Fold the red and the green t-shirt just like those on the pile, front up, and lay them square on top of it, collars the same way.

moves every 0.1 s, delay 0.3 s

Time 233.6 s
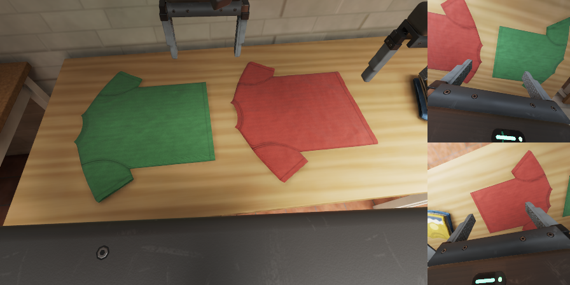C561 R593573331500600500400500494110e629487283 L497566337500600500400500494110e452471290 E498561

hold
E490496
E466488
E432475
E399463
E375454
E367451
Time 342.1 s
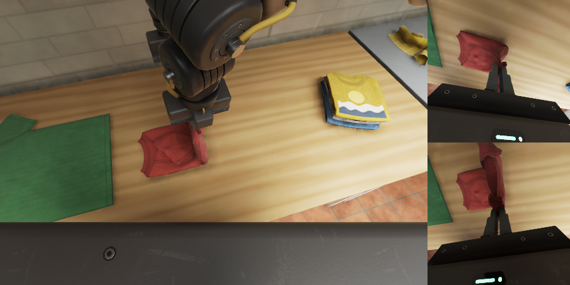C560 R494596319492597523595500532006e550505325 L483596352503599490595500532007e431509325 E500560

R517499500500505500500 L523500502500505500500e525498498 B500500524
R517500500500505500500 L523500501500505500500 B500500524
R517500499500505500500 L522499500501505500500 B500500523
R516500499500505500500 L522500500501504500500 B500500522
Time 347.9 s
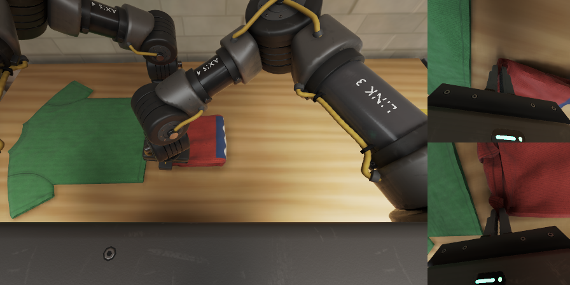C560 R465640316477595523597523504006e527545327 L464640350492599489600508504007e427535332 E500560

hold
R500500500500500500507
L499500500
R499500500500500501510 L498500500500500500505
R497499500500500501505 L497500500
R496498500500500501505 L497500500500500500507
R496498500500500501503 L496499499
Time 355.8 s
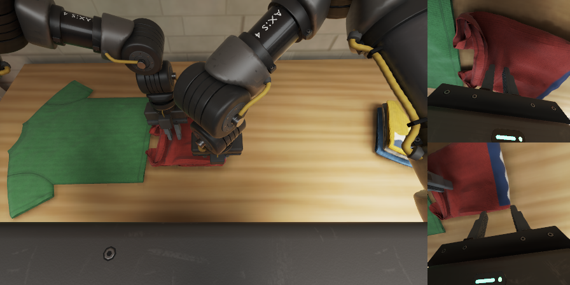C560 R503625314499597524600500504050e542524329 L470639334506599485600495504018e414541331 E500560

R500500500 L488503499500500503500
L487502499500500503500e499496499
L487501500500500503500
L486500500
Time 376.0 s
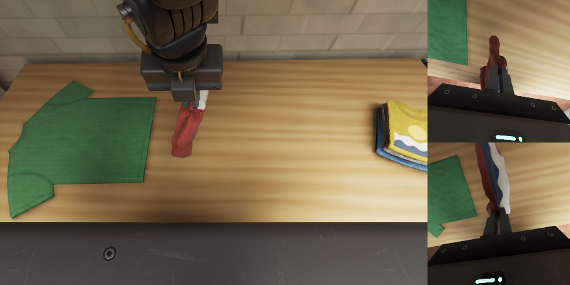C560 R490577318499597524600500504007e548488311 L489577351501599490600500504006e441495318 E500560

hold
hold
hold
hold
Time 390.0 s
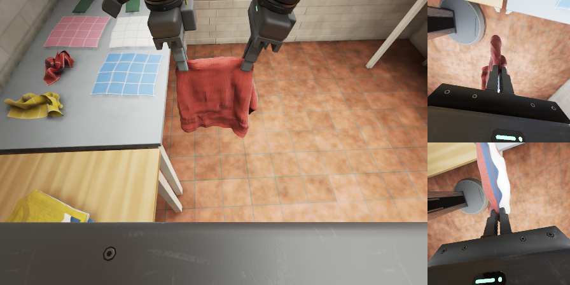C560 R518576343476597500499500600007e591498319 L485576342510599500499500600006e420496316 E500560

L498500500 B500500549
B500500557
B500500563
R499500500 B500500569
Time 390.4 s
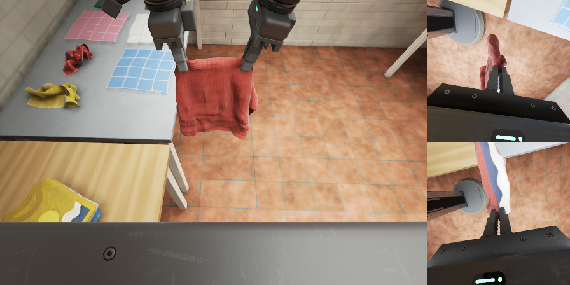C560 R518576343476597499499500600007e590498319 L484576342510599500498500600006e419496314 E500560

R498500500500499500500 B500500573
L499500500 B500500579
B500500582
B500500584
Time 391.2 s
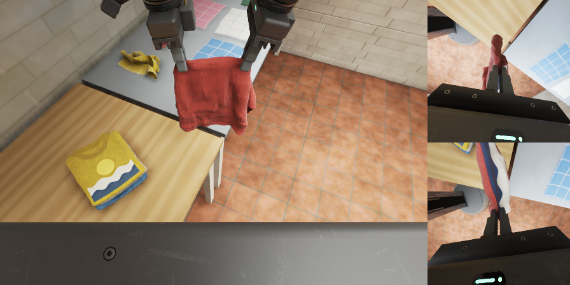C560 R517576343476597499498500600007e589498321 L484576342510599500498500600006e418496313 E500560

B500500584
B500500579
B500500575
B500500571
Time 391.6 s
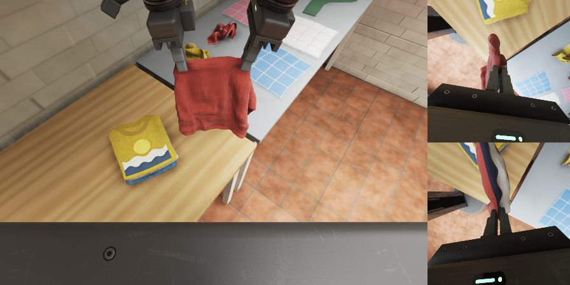C560 R517576343476597499498500600006e589498320 L484576342510599500498500600006e418496313 E500560

B500500566
B500500560
B500500552
B500500545
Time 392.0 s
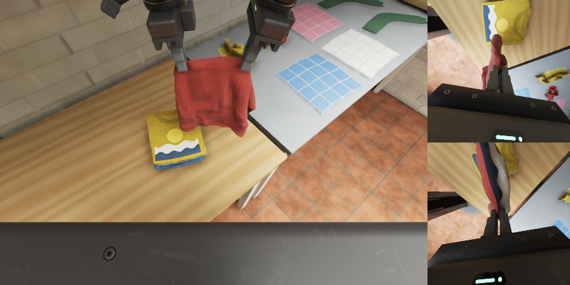C560 R517576343476597499498500600006e589498320 L484576342510599500498500600006e419496314 E500560

R502500500 B500500536
B500500529
L502500500 B500500519
R501500499 B500500510
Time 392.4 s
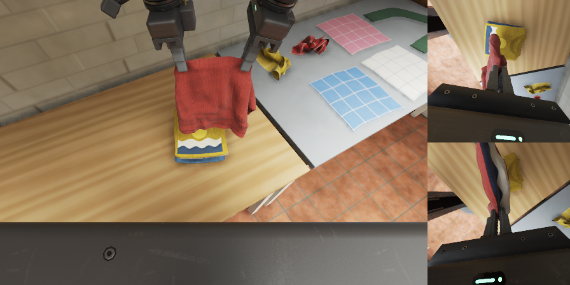C560 R517576343476597499498500600006e591498319 L484576342511599500498500600006e420496315 E500560

R502500499
L501499500
hold
hold
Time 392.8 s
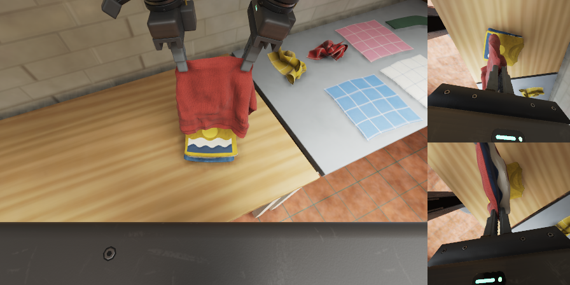C560 R518576343476597499498500600006e592498318 L485576342510599500498500600006e421496316 E500560

hold
hold
hold
hold
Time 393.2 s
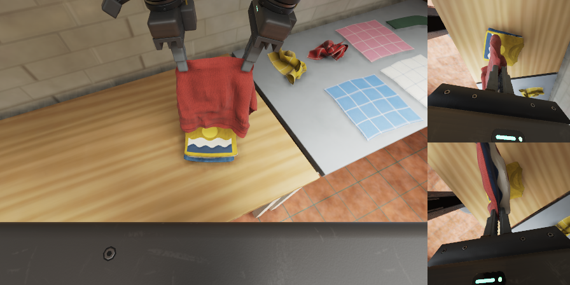C560 R518576343476597500498500600006e592498318 L484576342510599500498500600006e421496316 E500560

hold
hold
hold
hold
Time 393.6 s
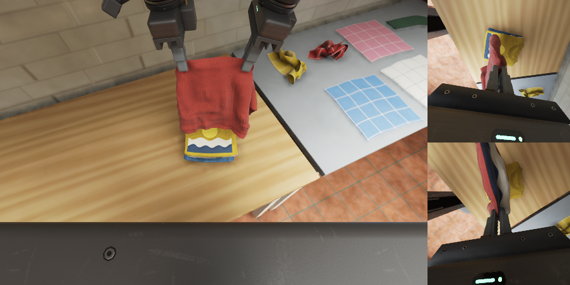C560 R518576343476597500498500600006e592498318 L484576342510599500498500600006e421496316 E500560

hold
hold
hold
R500500501 L500500501
R499500503 L499500503
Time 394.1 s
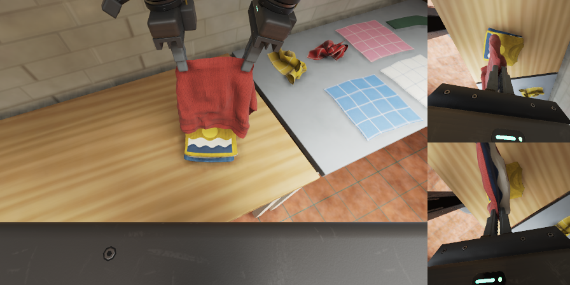C560 R518576343476597500498500600006e592498318 L484576342510599500498500600006e421496316 E500560

R499500507 L499500506
R498500510 L498500510
R498501514501499500500 L498501514501499500500
R498501517 L497501517
R497502521 L497502520
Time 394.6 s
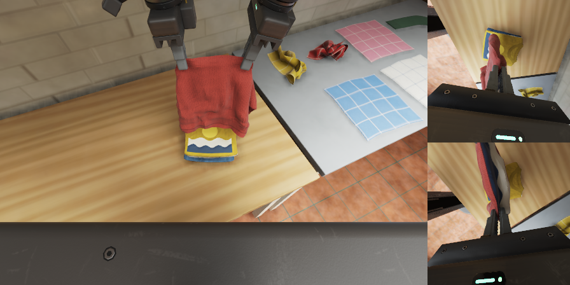C560 R518576345476597499498500600006e591498319 L484576345510599500498500600006e422496317 E500560

R497503524501500500500 L497503523501500500500
R497504525502499500500 L497505525502499500500
R497504526 L497505525
R497505525502499500500 L497505524502499500500
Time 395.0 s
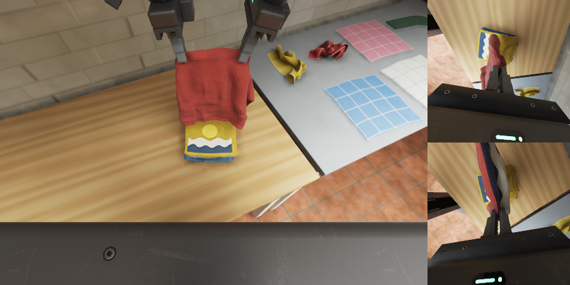C560 R516577353476597500497499600006e587500321 L483577352510599501498499600006e423497318 E500560

R498506524502500500500 L498506523502500500500
R498507524503500500500 L498507524502500500500
R498507524 L498507524502500500500
R498508523502500500500 L498507523503499500500
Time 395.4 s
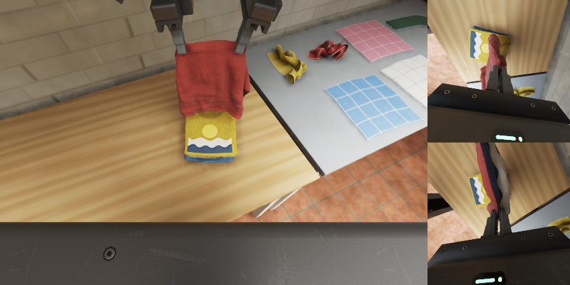C560 R515579363476597502496497600006e582502323 L481579362510599503497497600006e427500320 E500560

R499509523503500500500 L499509523
R499511522 L499511522503499500500e512507505
R500512521503500500500 L500512521
R500513518 L500512518503500500500
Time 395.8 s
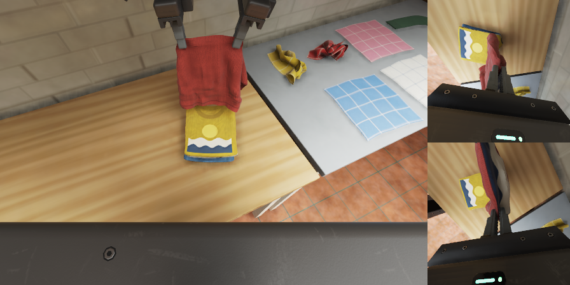C560 R514582373476597505497494600006e577505325 L481582372511599506497494600006e430504322 E500560

R500511515503500500500 L500511515
R500509512 L500510512502500500500
R500507509 L500507509502500500500
R500504506501499500500 L500505506
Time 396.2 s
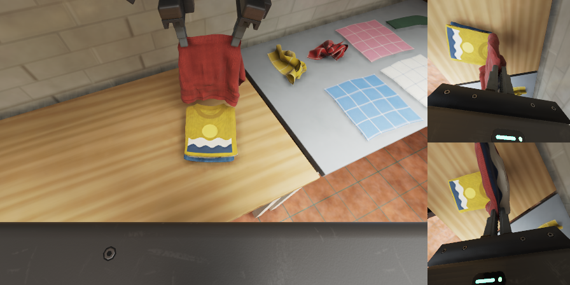C560 R514587380476597508497491600006e573509327 L480587379510599509497491600006e434507324 E500560

R500503503 L500503504
R500501501501500500500
hold
hold
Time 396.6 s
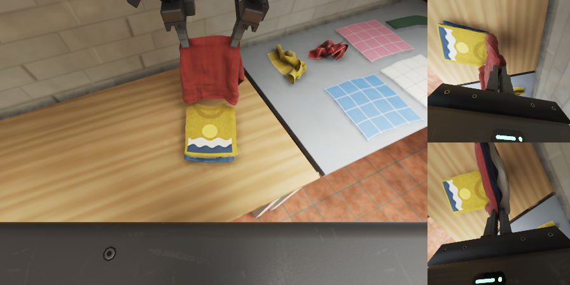C560 R514589383476597509496490599006e571511328 L480590382510599510497490599006e436509325 E500560

hold
R500500500
hold
L500499499
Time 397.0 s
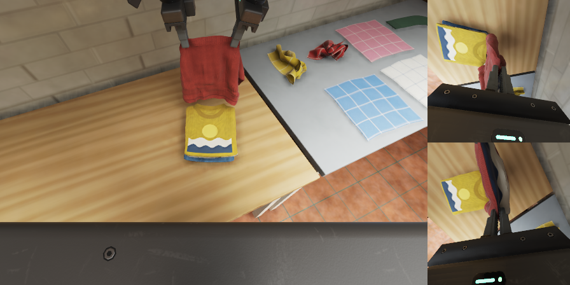C560 R514589383476596510497489599006e572511328 L480590382510599511497490599006e436509325 E500560

hold
hold
hold
hold
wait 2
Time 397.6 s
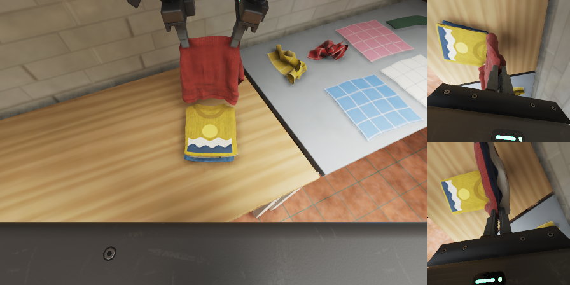C560 R514589383476596510497489599006e572511328 L480589382510599511497490599006e435509325 E500560

R500500499
R500501498 L500501498
R500502496 L500502496
R500503494 L500504494
R500504492 L500505493501500500500
R500506491501500500500 L500506491
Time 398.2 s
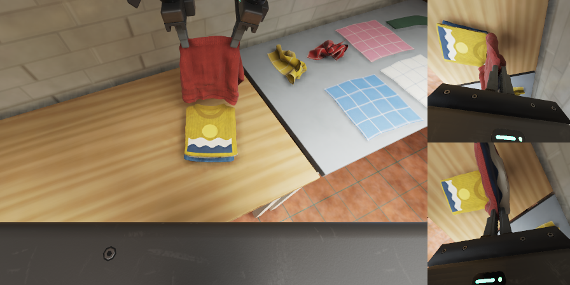C560 R514590383476597510497489599006e572511328 L480590382510599511497490599006e435509325 E500560

R500508489 L500507488501500500500
R501509487501499500500 L500508486501500500500
R501510485501499500500 L500510485501500500500
R501511483502500500500 L500512484502500500500
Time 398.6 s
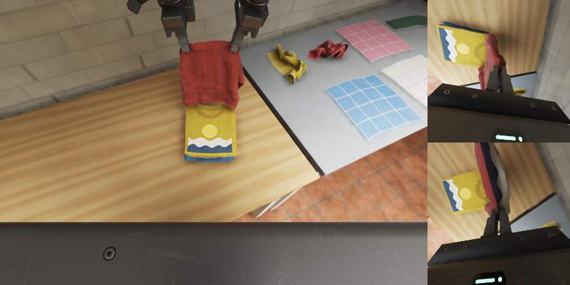C560 R514592380476596510497489599006e575512328 L481592379510599511497489599006e432510325 E500560

R500511483502500500500 L500512483
R500512483502500500500 L500512483502499500500
R500513483502500500500 L500512483502499500500
R500513483502500500500 L500513483502500500500
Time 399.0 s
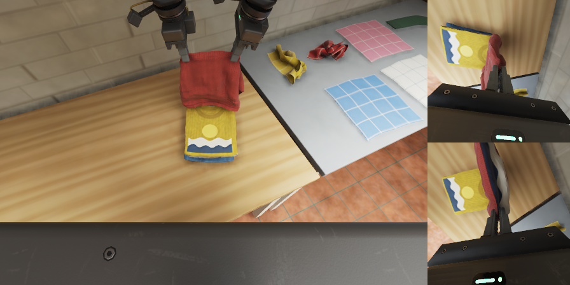C560 R514596374476596512497486599006e580513328 L481596373510599514497487599006e427511325 E500560

R501512484502500501500 L500513483502500500500e494502500
R500513483502499500500 L500513484502500500500
R501513484503500500500 L500513484503500500500
R500513484503500500500e504502500 L500513484503500500500
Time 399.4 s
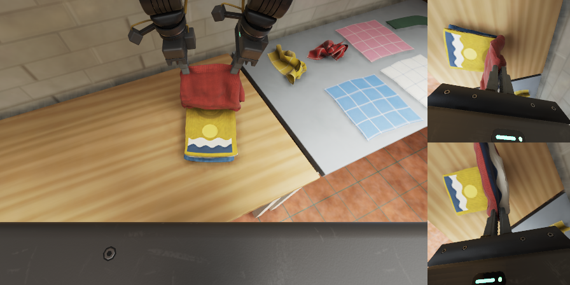C560 R514601367475596515497484599006e584515329 L481601366510598516497484599006e423513326 E500560

R500513484503500500500 L500513483503500500500
R500513483503499500500 L501513484503500500500
R501514483504500500500 L501514484504500500500
R501514484504500500500 L500514484504500500500
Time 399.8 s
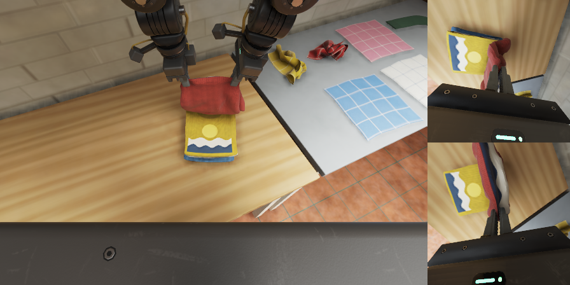C560 R515607361475595518497480598006e586517329 L481607360510597520496480598006e421514326 E500560

R501514484504500500500 L500514484504500500500
R500513484503500500500 L500514484503500500500
R500513484503500500500 L500513484503500500500
R500513484504500500500 L500513484504500500500
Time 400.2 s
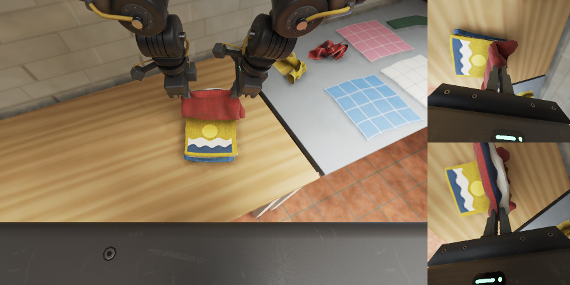C560 R515612354475594523497475597006e587519330 L481612353510596525497475597006e421517327 E500560

R500514483504499500500 L500514483504500500500e509505503
R500514484504500500500 L501514484504500500500
R501514484504500500500 L500513484504500500500
R501514484504500500500 L500514484504500500500
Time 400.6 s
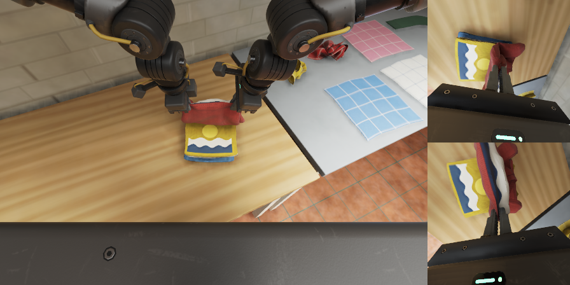C560 R515618348475593528497470595006e586523331 L482618347510595530497470595006e423520328 E500560

R500513484504500500500 L500513484503500500500
R500514484504500500500 L500514484504500501500
R500514484504500500500 L501514484504500501500
R501514484504500500500 L501514484504500500500
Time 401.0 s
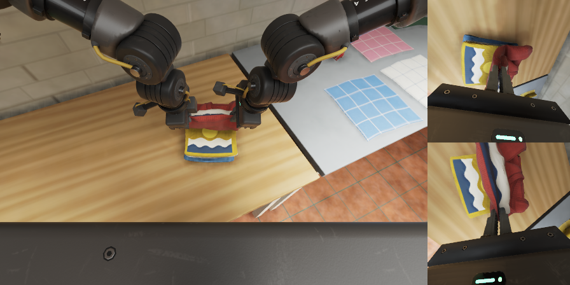C560 R515624342474591533497465594006e583527333 L482624340510593535497465594006e428524330 E500560

R501514484504500500500e482509504 L501514485504500500500
R500513485504500500500 L500513485504500500500
R499513486503500499500 L500513486504500500500
R500511487503500499500 L500511487504500500500
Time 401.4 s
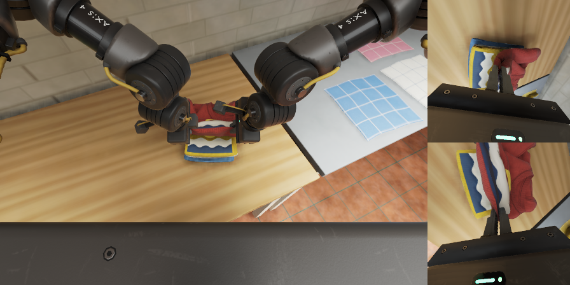C560 R516629335474589538497460592006e577531334 L482629334509591539497461592006e436528332 E500560

R501510489503500500500 L500510489503499500500
R501509490503500500500 L500508490503499500500
R500507492502500500500 L500507492
R500505494502500500500 L500505494502500501500
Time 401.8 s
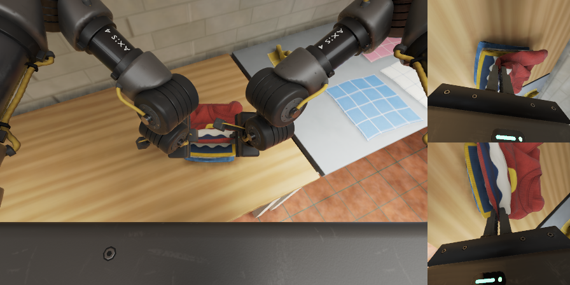C560 R516634330475587542497456590006e569535335 L482634329509589544497456590006e445533332 E500560

R500503496 L499504496
R500502497 L500502497
hold
hold
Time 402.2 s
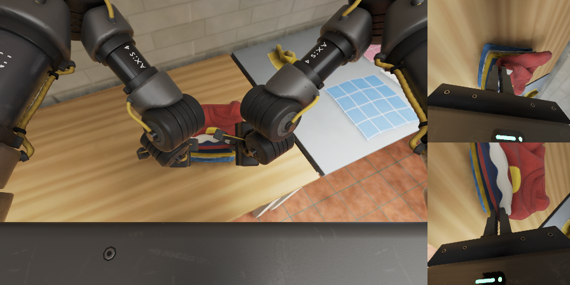C560 R516637327474586544497453588006e564538336 L482637326509588547497453588006e452535332 E500560

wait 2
R500501500 L500500500
R500502500 L500501500
R500503500 L500502500
R500503500 L500502500
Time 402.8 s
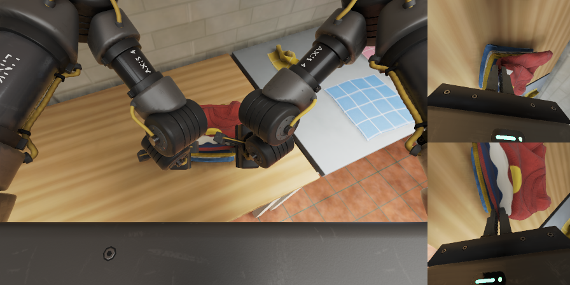C560 R516637326474586544497453588006e563538335 L482637325508588547497453588006e453535332 E500560

L500502500
R500502500500500500510
R500502500500500500504
hold
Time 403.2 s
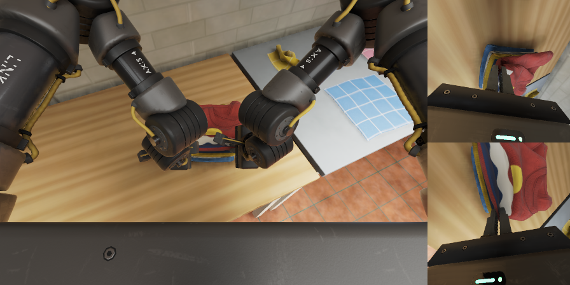C560 R516638326474586544497453588006e564539336 L482638325508588547497453588006e453536332 E500560

R501500500500500500497
hold
R500500500500500500503
R500500500500500500507
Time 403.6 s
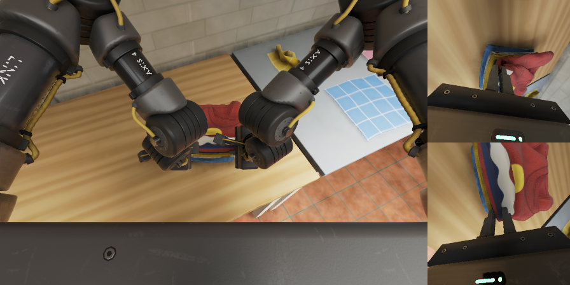C560 R516639327474586544497453588011e564540336 L482638325508588547497453588006e453537332 E500560

hold
hold
hold
hold
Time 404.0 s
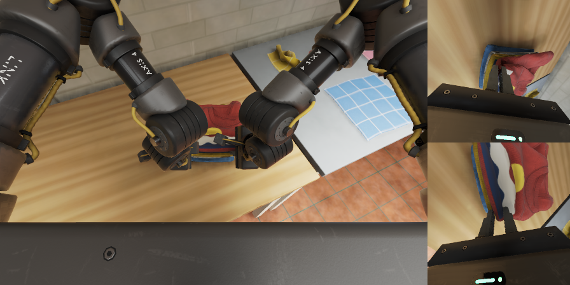C560 R516639327474586544497453588020e564540336 L482638325508588547497453588006e453537332 E500560

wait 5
R500498499
R501496498
R501495497
R501495497 L499500500
hold
hold
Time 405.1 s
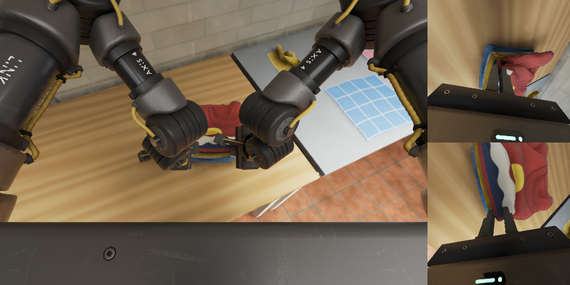C560 R516638326474586544497453588021e564539336 L482638325508588547497453588006e453537332 E500560

hold
R500500500500500500495
hold
hold
R500500500500500500496
